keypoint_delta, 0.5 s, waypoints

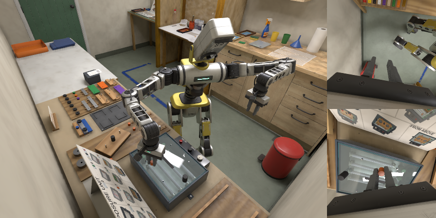R -44 733 504, 0 100 0, -93 0 37, 17. L 513 686 819, 0 100 0, -53 0 85, 32. Base. Camera 888, 1 64 77, 100 -1 0

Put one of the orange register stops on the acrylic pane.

R549537447492501501506500495 L500500500500500500500500500 B500500500
